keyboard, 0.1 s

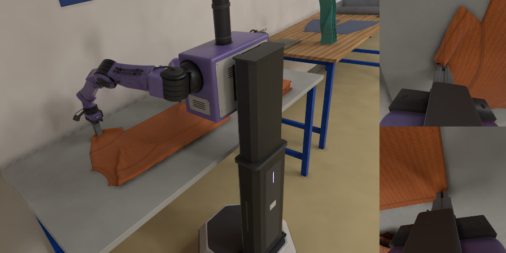R -145 733 1591, 0 100 0, -68 0 73, 5. L -568 726 1296, 0 100 0, 69 1 -72, 4. Base. Camera 1557, -6 50 86, 99 13 0

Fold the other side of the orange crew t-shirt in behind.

R> z2 L> z2
